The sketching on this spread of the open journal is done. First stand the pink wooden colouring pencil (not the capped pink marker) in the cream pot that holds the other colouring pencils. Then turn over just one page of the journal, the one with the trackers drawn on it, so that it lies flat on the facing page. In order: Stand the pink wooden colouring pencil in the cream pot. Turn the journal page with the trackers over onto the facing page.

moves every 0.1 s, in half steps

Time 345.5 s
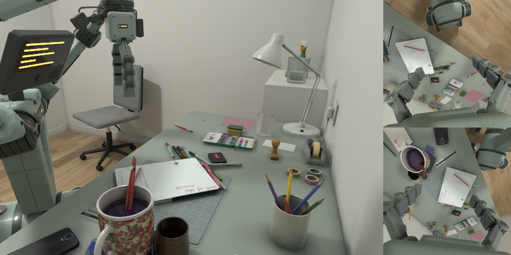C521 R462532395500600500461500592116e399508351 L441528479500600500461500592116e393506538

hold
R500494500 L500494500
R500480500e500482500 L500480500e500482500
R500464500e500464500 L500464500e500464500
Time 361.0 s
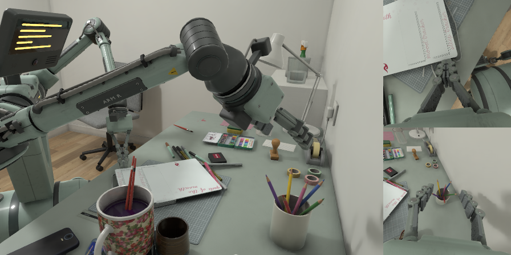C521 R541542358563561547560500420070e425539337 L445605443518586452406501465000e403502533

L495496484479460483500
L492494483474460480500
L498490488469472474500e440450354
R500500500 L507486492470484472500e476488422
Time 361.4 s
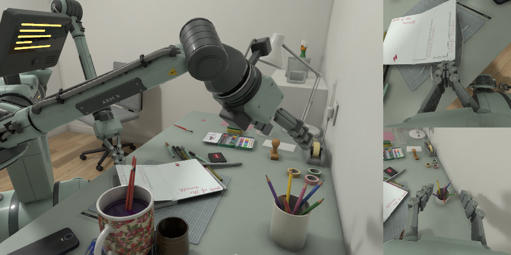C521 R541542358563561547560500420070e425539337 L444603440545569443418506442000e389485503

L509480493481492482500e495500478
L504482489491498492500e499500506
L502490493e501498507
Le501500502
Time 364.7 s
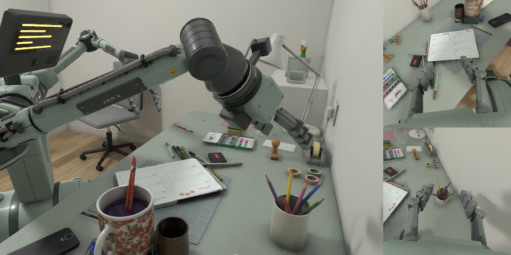C521 R541542358563561547560500420070e425539337 L462565472538564434413500450070e380513574

hold
hold
hold
hold
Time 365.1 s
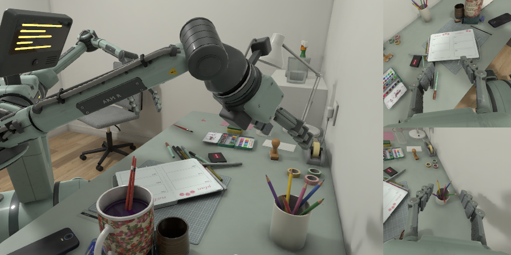C521 R541542358563561547560500420070e425539337 L462565472538564434413500450070e380513573

hold
hold
hold
hold
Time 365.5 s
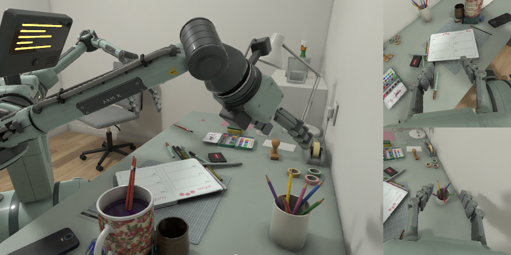C521 R541542358563561547560500420070e425539337 L462565472538564434413500450070e380513573

done
